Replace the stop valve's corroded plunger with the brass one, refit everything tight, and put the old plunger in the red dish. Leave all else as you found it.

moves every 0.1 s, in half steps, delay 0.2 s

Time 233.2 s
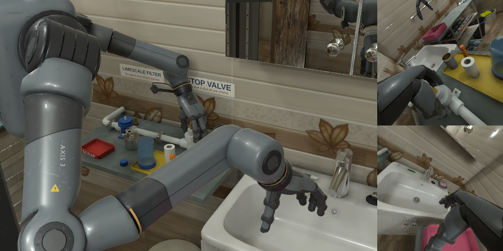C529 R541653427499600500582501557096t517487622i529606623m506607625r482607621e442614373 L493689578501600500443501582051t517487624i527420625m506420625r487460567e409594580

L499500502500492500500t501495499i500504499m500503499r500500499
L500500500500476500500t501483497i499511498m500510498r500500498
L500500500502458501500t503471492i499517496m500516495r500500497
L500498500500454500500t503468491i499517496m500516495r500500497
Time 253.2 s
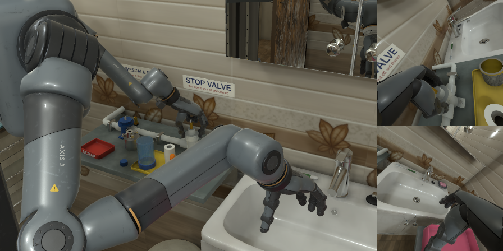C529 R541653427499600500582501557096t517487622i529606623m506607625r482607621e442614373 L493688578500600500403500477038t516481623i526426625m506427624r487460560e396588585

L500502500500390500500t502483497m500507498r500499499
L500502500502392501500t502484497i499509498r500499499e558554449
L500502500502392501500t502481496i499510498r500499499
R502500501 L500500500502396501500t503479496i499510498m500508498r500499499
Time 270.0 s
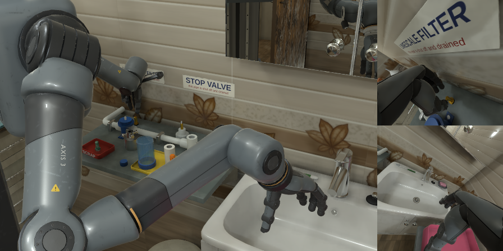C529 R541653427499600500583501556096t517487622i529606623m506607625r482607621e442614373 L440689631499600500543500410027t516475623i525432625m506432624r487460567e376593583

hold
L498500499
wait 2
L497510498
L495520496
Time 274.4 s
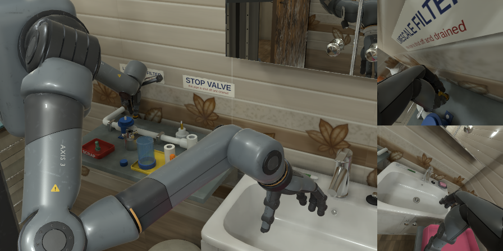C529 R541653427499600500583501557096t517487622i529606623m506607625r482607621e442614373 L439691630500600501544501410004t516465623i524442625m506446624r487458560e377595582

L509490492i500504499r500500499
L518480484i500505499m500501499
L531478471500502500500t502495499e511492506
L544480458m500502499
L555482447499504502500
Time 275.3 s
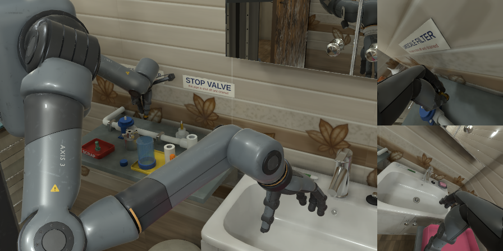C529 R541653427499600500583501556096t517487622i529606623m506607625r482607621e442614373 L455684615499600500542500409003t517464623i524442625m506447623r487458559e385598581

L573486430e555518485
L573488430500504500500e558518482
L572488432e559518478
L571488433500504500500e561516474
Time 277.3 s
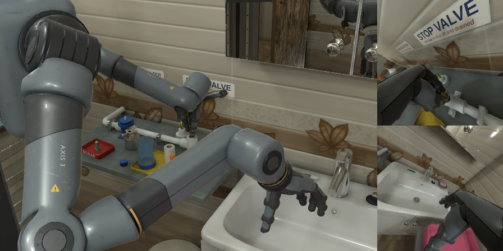C529 R541653427499600500583501557096t517487622i529606623m506607625r482607621e442614373 L493684578500600500535500406003t516464623i524442625m506447624r487458558e416607567

L500514500
L500508500
hold
hold
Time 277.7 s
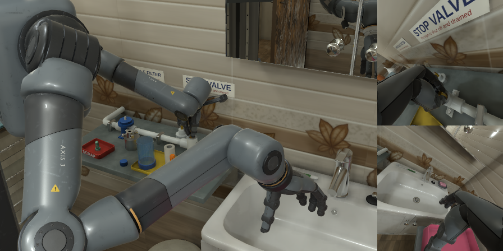C529 R541653427499600500583501557096t517487622i529606623m506607625r482607621e442614373 L493687578500600500535500406003t516464623i524443625m506447623r487458558e417608565

hold
hold
Lt501497499i500503499
L499502502500498500500t500499500i500500501
Lt500501500i500499500m500499500
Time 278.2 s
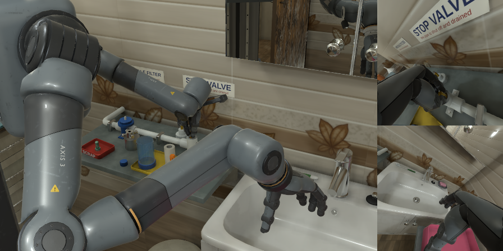C529 R541653427499600500583501556096t517487622i529606623m506607625r482607621e442614373 L493687578500600500535500406003t516465623i524443625m506447623r487458558e417608565

L500498500500502500500t500502500i500498500m500498500
L500484500t500502500i500498499m500497500
L500468500t500503500i500497500m500496500e498486516
L499450502500498500500t500508500i501492500m500488501r500501503
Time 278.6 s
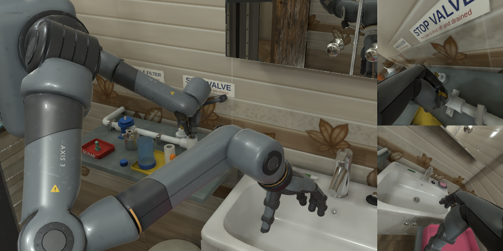C529 R541653427499600500583501556096t517487622i529606623m506607625r482607621e442614373 L493687578500600500535500406007t516467623i525441625m506446623r487458558e417609565

L497440508500496500500t501513500i501487500m500483501r500501505
L489444527500494500500t501517500i502483500m500481501r500501505
L480454551499494502500t501518500i502482500m500481500r500501506
L475486567499494502500t500512500i501488500m500487500
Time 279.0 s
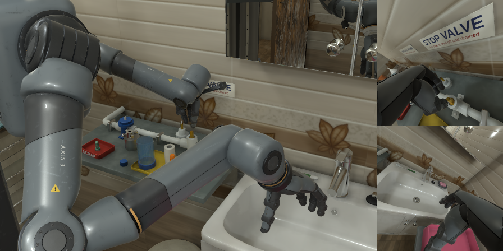C529 R541653427499600500583501557096t517487622i529606623m506607625r482607621e442614373 L492675579500600500537500407028t516476624i525431625m506433624r487459561e415605569

L473518573500492500500t500506500m500492500e482490516
L475534564500494500500e487494510
L480534551500496500500r500500501
L485532534502496501500
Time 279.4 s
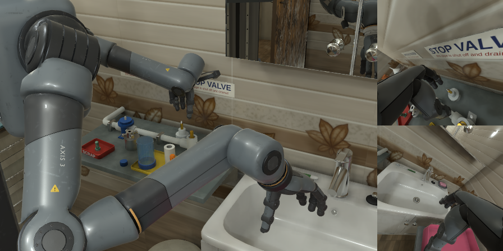C529 R541653427499600500582501557096t517487622i529606623m506607625r482607621e442614373 L487674594500600500542500409057t517490624i527417625m506417624r487460566e410602574

L491526521503496500500
L497516510501498498500
hold
hold
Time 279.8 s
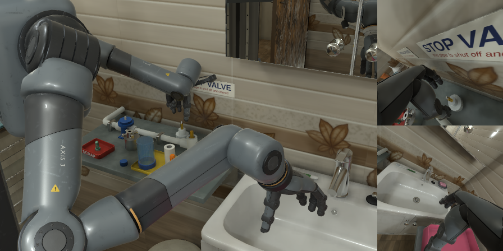C529 R541653427499600500582501557096t517487622i529606623m506607625r482607621e442614373 L484681601500600500544500410057t517490624i527417625m506416624r487460567e410603574

hold
hold
L500516497
L498534496
L497548498
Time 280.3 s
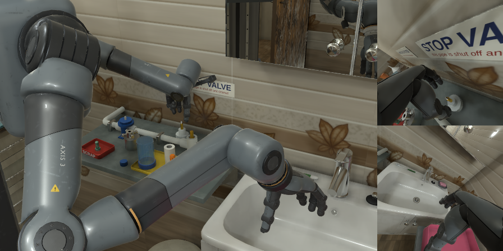C529 R541653427499600500583501557096t517487622i529606623m506607625r482607621e442614373 L484682601500600500544500410057t517490624i527417625m506416624r487460567e410603574

L499554502
L500556500
L500552500
L500542500
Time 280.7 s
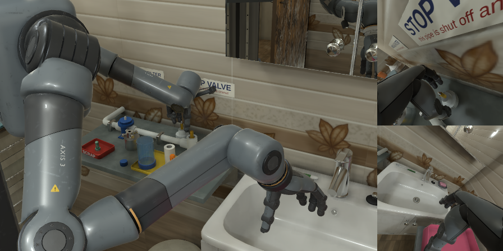C529 R541653427499600500583501556096t517487622i529606623m506607625r482607621e442614373 L484693601500600500544500410057t517490624i527417625m506416624r487460567e412607570

L500530500e516504487
L498516499
hold
hold
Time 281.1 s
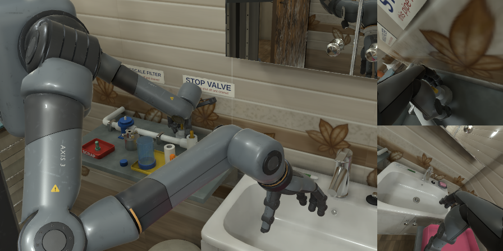C529 R541653427499600500583501556096t517487622i529606623m506607625r482607621e442614373 L484701601500600500544500410057t517490624i527417625m506416624r487460567e416609565

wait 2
Lt500497500i500502500m500503500
Lt500491500i499508500m500508500
Lt500488500i499511500m500512500
Lt500496500i500501500m500501500
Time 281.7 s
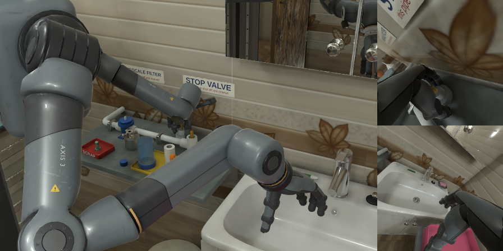C529 R541653427499600500583501556096t517487622i529606623m506607625r482607621e442614373 L484701600500600500544500410057t517490624i527417625m506417624r487460567e416609565

Lt501487498i500506499m500506499r500500498
Lt502475494i499512498m500510497r500500497
L500498500t503468490i499517496m500515495
L500486500i499517496m500514495r500500497
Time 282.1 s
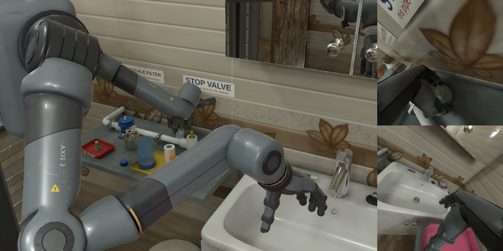C529 R541653427499600500583501557096t517487622i529606623m506607625r482607621e442614373 L484701600500600500544500410042t517482624i526423625m506424625r487460566e416609565

L500472500t503471491i499518496m500515495r500500497
L500458500t503478495i499514498m500512497
L501444498t503479495m500511497r500500497
L503430492t503480496i499513498m500510498r500500497
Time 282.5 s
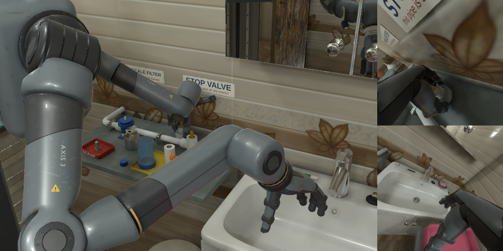C529 R541653427499600500583501557096t517487622i529606623m506607625r482607621e442614373 L484697600500600500544500410038t516479623i526424625m506426624r487460562e414608568

L505424484500498500500t502479495
L510424467t502478495r500499498e494478521
L519432451t503477494m500510497r500499498
L525456436499498502500
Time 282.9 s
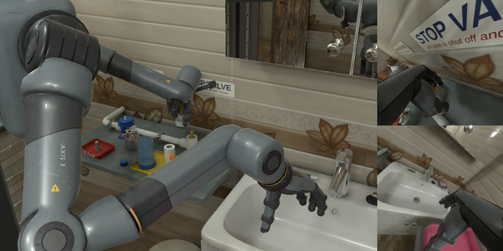C529 R541653427499600500582501557096t517487622i529606623m506607625r482607621e442614373 L485683599500600500545500411038t516480624i526424625m506426624r487460559e410605572

L530480427t503479495r500499499
L527502434
L521518448
L512528469t502481496i499511498m500508498r500499499
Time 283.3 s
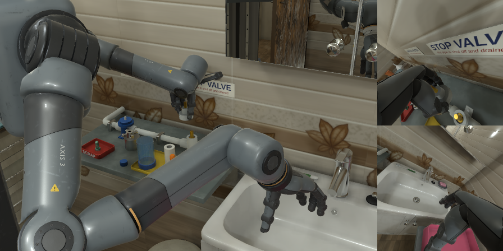C529 R541653427499600500582501557096t517487622i529606623m506607625r482607621e442614373 L489673586500600500546500411038t516480623i526424625m506426624r487459557e413604571

L506528487t502485497i499509498m500507498e514504488
L500518497
Lt502484497
Lt502483497i499510499
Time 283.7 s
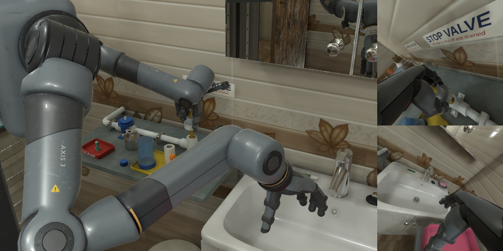C529 R541653427499600500583501556096t517487622i529606623m506607625r482607621e442614373 L492678578499600500546500411039t516480623i526424625m506426624r486458556e418606567

Lt502481496m500508498
hold
Li499511498
L500500500t502482496i499510498
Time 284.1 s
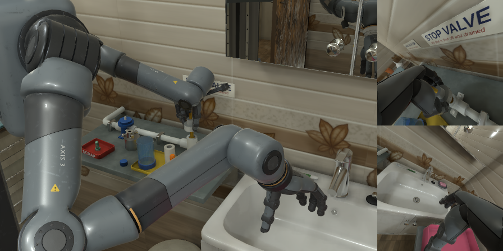C529 R541653427499600500583501557096t517487622i529606623m506607625r482607621e442614373 L492679578500600500546500411039t517480624i526424625m506426624r486457556e418606567

hold
Lt502483496m500507498
Le492524481
L501498498e487546462
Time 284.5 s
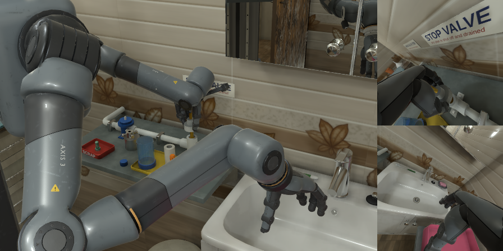C529 R541653427499600500583501557096t517487622i529606623m506607625r482607621e442614373 L492679578500600500546500411039t517480623i526424625m506426624r486457556e418606567

Lt502481496i499511498m500509498e487550452
Lt502480496e491546447
Lt502477495i499513498m500510497e493542444
Lt503474493i499514497m500511496e498538442
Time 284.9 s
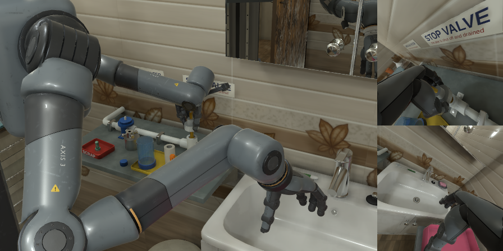C529 R541653427499600500583501557096t517487622i529606623m506607625r482607621e442614373 L493679578500600499546500411039t517480623i526424625m506426624r486457556e416614560

Lm500512496e502532440
Le506526438
Lt503475494m500511497e507520439
hold
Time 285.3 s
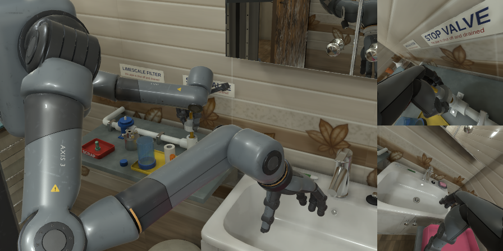C529 R541653427499600500583501556096t517487622i529606623m506607625r482607621e442614373 L492679578499600499546499411038t517480623i526425625m506426624r486457556e415622547

Lt503476494i499513498m500510497
Lt502481496i499510498m500508498
Lt502485497i499508498m500506498
L500500500
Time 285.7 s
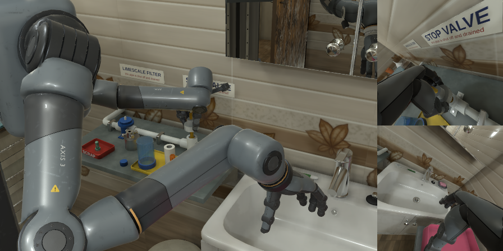C529 R541653427499600500583501557096t517487622i529606623m506607625r482607621e442614373 L492679578500600500546500411038t516480623i526425625m506426624r486457556e416625539

L500502500
L498508499t502483497i499510499m500507498
L498514499t502481496i499511499m500509498
L500520500t502480495i499512498
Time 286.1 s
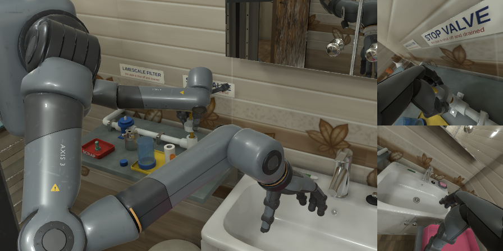C529 R541653427499600500582501557096t517487622i529606623m506607625r482607621e442614373 L492679578500600500546500411039t517480623i526424624m506426624r486457556e416625540

L500524500
L500526500t502481496i499511498
L500526500
L500520500
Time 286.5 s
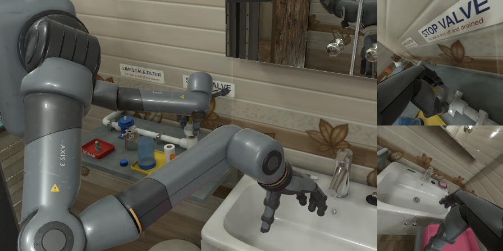C529 R541653427499600500583501557096t517487622i529606623m506607625r482607621e442614373 L492683578500600500546500411038t517480623i526424625m506426624r486457556e416625539

L500514500
hold
L500504500
hold
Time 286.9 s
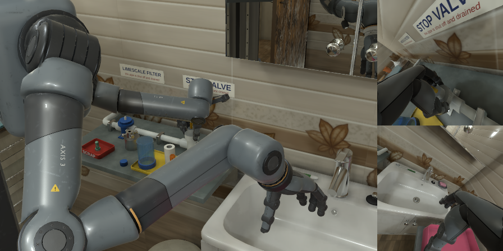C529 R541653427499600500583501556096t517487622i529606623m506607625r482607621e442614373 L492688578500600500546500411038t517480623i526425625m506427624r486457556e417625538

hold
Lt503478495i499512498m500509497
Lt503475494i499513498m500510497
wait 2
L499504502500522500500
L499504502500548500500t503476494
L500504503500574500500e423516539
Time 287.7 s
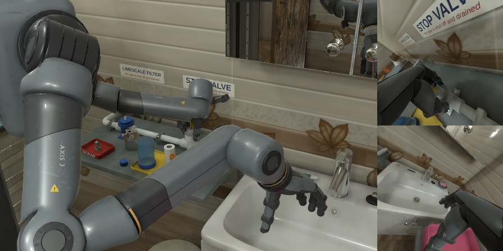C529 R541653427499600500582501557096t517487622i529606623m506607625r482607621e442614373 L492688578500600500546500411038t517480623i526425625m506427624r486457556e417625538

L500504503499596502500
L499504502499606502500
L500504500500606500500e410480569
L502504501500606500500t503477494i499512497m500509497
